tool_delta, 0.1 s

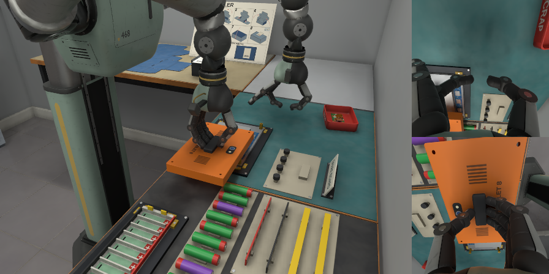R 14 382 646, 1 100 0, -91 1 41, 18, tips 0 -19 145, 23 18 146, 0 17 146, -23 17 146. L 235 394 846, -1 100 0, 91 1 -42, 21, tips 0 20 129, 23 -100 132, 0 -19 130, -23 -102 129. Base. Camera 467, -1 50 86, 100 1 0

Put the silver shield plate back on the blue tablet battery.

R456499502500500500485t500521491i500490497m500490497r500488495 L502503500499500500500t500500500i500496496m500500500r500500500 B500500500
